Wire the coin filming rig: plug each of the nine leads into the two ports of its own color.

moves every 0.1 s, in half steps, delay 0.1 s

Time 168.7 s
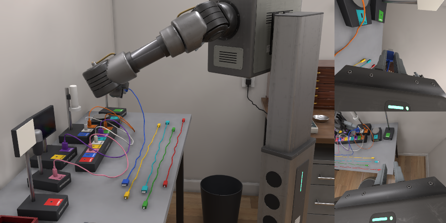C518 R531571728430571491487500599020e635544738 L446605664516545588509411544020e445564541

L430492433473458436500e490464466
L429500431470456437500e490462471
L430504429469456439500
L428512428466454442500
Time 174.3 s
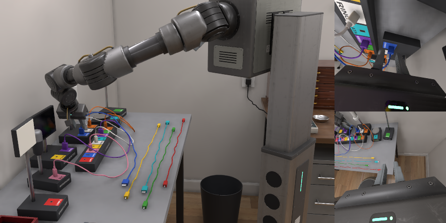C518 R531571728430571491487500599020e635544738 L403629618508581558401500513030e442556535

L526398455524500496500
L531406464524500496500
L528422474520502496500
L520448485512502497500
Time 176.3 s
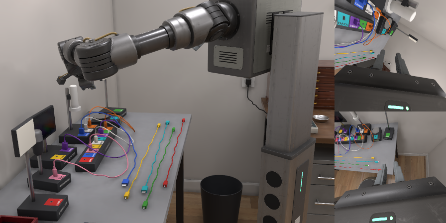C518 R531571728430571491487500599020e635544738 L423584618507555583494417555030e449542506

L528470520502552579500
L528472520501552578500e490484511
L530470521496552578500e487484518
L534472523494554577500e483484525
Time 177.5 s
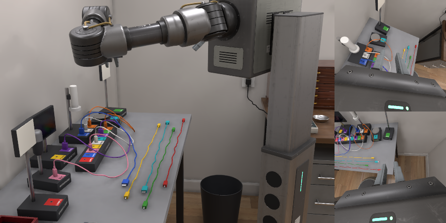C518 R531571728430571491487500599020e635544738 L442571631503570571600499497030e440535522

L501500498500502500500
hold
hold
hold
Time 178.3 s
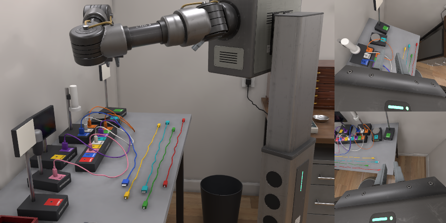C518 R528571727430571489485500599020e632544739 L441570628502571571600500497030e442535519

R497500496 L497500496 B500500534
B500500542
L499500497500498500500 B500500549
R498500499 L501500498 B500500556
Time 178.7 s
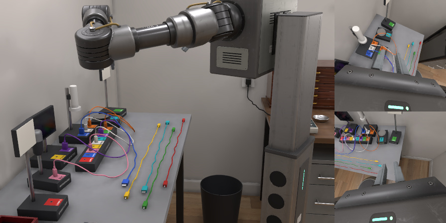C518 R512571719432571481473500596020e613544744 L437571610493571571600500510030e451535502

B500500561
B500500567
L499500497 B500500573
R499498497 B500500578
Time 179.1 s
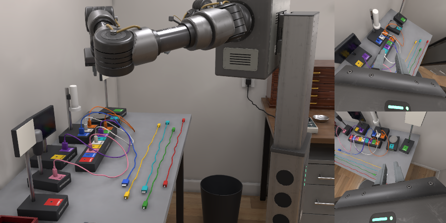C518 R487571702437571468455500589020e582544746 L436571580479571568596500530030e470535477

B500500579
B500500581
B500500584
B500500585
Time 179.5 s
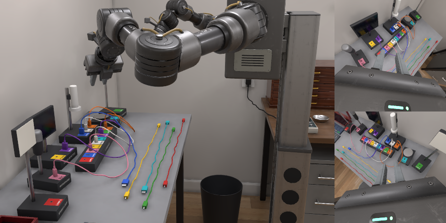C518 R466571678445571456437500578020e554544742 L440571549465571562587500549030e492535458

B500500585
B500500584
B500500582
B500500578
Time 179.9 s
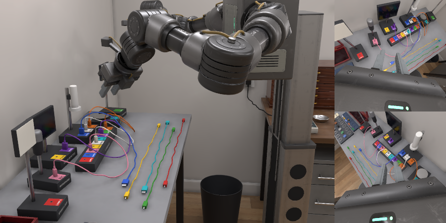C518 R447571645458571444420500560020e516544729 L455571514451571551572500569030e527535439

B500500574
B500500570
B500500564
B500500559
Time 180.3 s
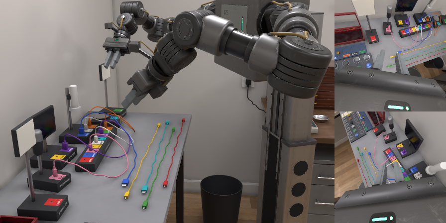C518 R438571614471571436409500541020e487544710 L474571487441571540556500583030e561535430

R501500503 B500500552
B500500544
B500500537
L498498504 B500500528
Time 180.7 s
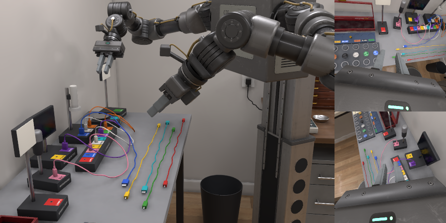C518 R436571592481571432404500527020e469544693 L490571471436570531543500590030e587535427

B500500521
R499500502 B500500512
R500500504 L499500502
hold
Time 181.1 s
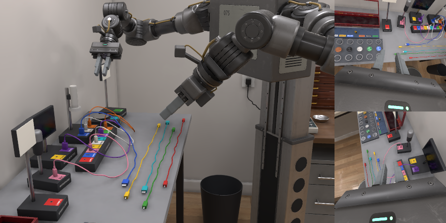C518 R436571584484571431402500522020e462544685 L496570467434570527538500592030e597535428

hold
R500500500 L499500502
hold
hold
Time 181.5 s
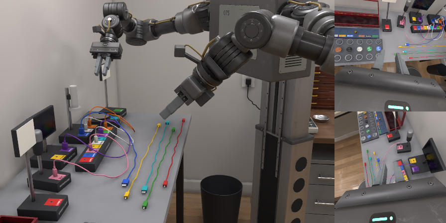C518 R436571585484571431402500522020e462544686 L496570467434571527538500592030e597535428

hold
hold
R509514486500500500520
R519530469497498501500
R533552445496498500500
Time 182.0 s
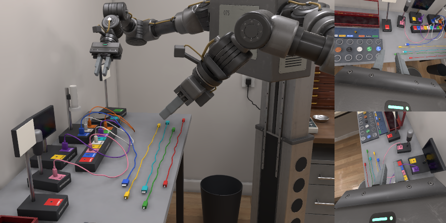C518 R437572583484571431402500522029e462547684 L496570467434571527538500592030e597535428

R541564429495498502500
R549576417493496501500
R549578417493494501500
R549578419491494500500
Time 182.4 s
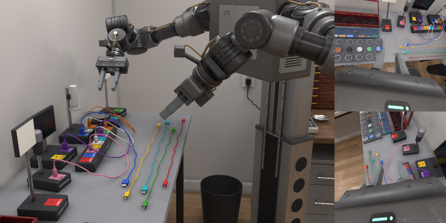C518 R444584571485568429402500520040e462556677 L496571467435571527538500592030e597535428

R549578419490496502500
R547580420490496502500
R542586425490496502500
R533594436490496502500
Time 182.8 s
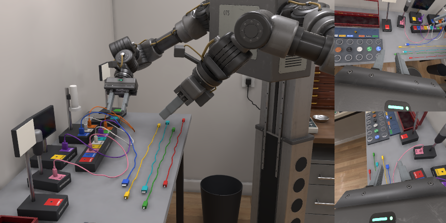C518 R454601553488563424401500516040e467576664 L496570467435571527538500592030e597535428

R525606448492496503500
R515610459492496503500
R509614467493496501500
R505606476495498502500
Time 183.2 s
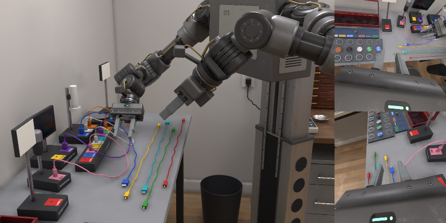C518 R459620543489559420401500513040e476587660 L496571467435571527538500592030e597535428

R501594480
R500570487
R499546493
R499522497
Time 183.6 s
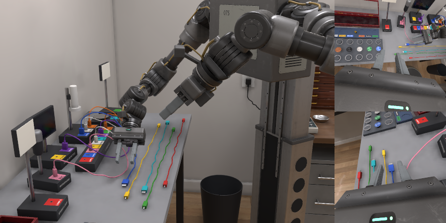C518 R460638538490558419401500512040e483595656 L496571467435571527538500592030e597535428

R499510502
hold
hold
hold
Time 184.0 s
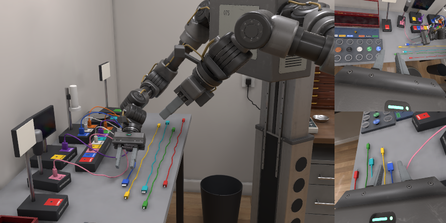C518 R459641538490557419401500513040e484596655 L496570467434571527538500592030e597535428

R501506494500500500489
R504516487
R506526478498502499500
R504534478
R502534481
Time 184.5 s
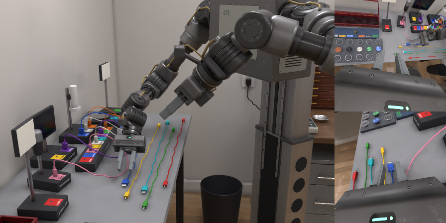C518 R460644536489557419401500513029e485598653 L496571467435571527538500592030e597535428

R500532487
R501524494
R499518497
hold
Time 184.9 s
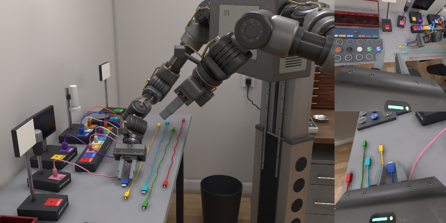C518 R460651533489557418401500513029e487600649 L496571467434571527538500592030e597535428

hold
hold
R500500500500500500471
hold
hold
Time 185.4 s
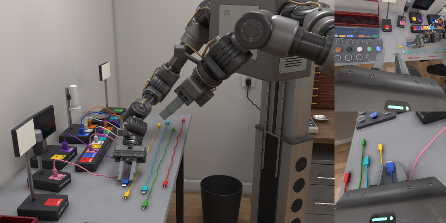C518 R460652533489557419401500513023e487600648 L496571467434571527538500592030e597535428

hold
hold
hold
R500476500
R500448500499502497500
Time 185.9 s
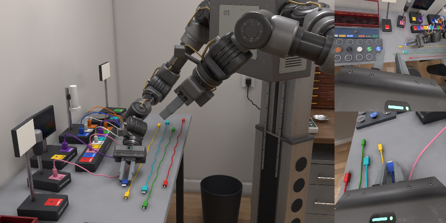C518 R460652533489557419401500513020e487600648 L496571467434571527538500592030e597535428

R497412501493514481500
R496390505486526460500
R487390514480534444500
R476400522477538436500e501494527
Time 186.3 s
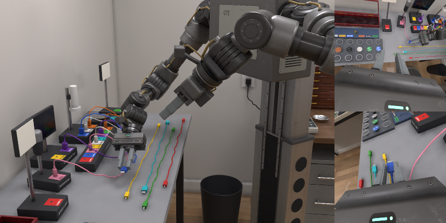C518 R460637533489555417403513522020e485598652 L496571467434571527538500592030e597535428

R467418533478538434500
R465428536479538432500
R461436541481538429500
R460444543483536428500
